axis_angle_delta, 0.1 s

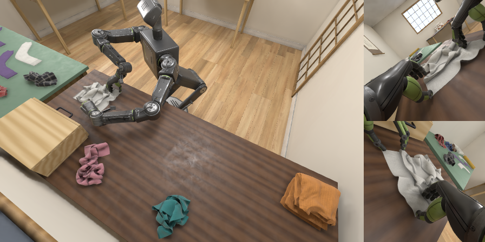R 395 40 16, 3 -2 -100, 90 -44 4, 44, tips 16 18 124, 21 77 125, 4 77 125, -13 78 122, -28 80 109. L 571 157 30, 12 -49 -86, -19 84 -51, 46, tips 15 -17 124, 21 -78 125, 4 -78 126, -13 -79 121, -28 -80 110. Base. Camera 421 985 886, -31 -47 -83, -87 49 5

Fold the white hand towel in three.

right position: 0.1 -0.1 -0.5; rotation: -0.78 -0.61 -0.12 0.6; gripper: 4.2; thumb: 0.1 0.2 0.1; index: 0.0 0.0 0.0; middle: 0.0 0.0 0.0; ring: 0.0 0.0 0.0; little: 0.0 0.0 0.0
left position: -0.4 1.1 -0.1; rotation: -0.46 0.64 -0.62 0.1; gripper: 4.9; thumb: 0.0 0.2 0.0; index: 0.0 0.0 0.0; middle: 0.0 0.0 0.0; ring: 0.0 0.0 0.0; little: 0.0 0.0 0.0
base: 0.0 0.0 0.0
